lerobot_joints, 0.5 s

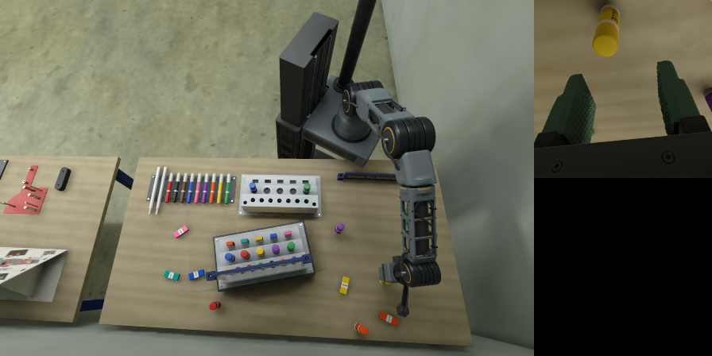R joints 51 49 72 0 59 9, 415 -439 998, -1 1 -100, -86 -50 0, 55. Torso joints 590. Base. Camera 149 -657 1934, -25 28 -92, 84 54 -6
{"j1.pos": 51.1, "j2.pos": 49.3, "j3.pos": 72.2, "j4.pos": 0.0, "j5.pos": 59.1, "j6.pos": 8.7, "grip.pos": 58, "t1.pos": 590.0, "forward.pos": 0.0, "left.pos": 0.0, "turn_left.pos": 0.0}

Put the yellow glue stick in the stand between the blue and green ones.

{"j1.pos": 49.8, "j2.pos": 54.5, "j3.pos": 66.4, "j4.pos": 0.1, "j5.pos": 59.3, "j6.pos": 10.0, "grip.pos": 58, "t1.pos": 590.0, "forward.pos": 0.0, "left.pos": 0.0, "turn_left.pos": 0.0}
